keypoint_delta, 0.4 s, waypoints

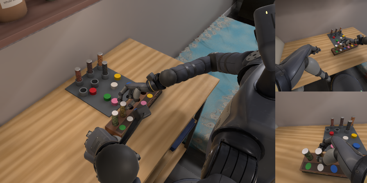R -17 793 699, -46 72 -52, -73 2 68, 23, tips 15 28 124, 24 66 125, 6 66 125, -10 43 57, -22 41 52. L -23 544 340, 36 86 38, 81 -8 -58, 96, tips 15 12 123, 21 -106 124, 4 -106 125, -13 -107 122, -28 -104 102. Base. Camera 907, 4 71 70, 100 -5 0

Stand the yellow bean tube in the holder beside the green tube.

R500508500489500510510499489t501506499i500496499m500497499r500499500l500500500 L500500500 B500500500
